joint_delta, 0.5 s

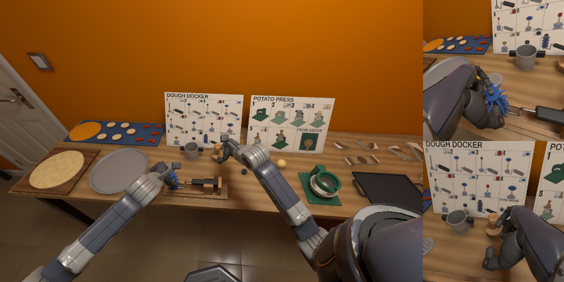R joints 56 26 -70 106 16 -64 62, 542 -145 150, 26 52 -81, 89 -45 0, 26, tips 16 18 107, 16 76 108, 6 43 74, -10 40 66, -21 39 60. L joints 49 37 -92 106 5 -69 82, 501 70 107, 17 -35 -92, -95 -32 -6, 24, tips 16 -19 107, 16 -74 107, 6 -43 69, -10 -42 61, -21 -40 55. Torso joints 691. Base. Head -12 46. Camera 112 -17 694, 68 -15 -72, -21 -98 0

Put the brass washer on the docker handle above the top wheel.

R431531542385361478643501t500499500i500500500m500500500r500500500l500500500 L524513499532521481489506t500503501i500495500m500500504r500501504l500500504 B500500500
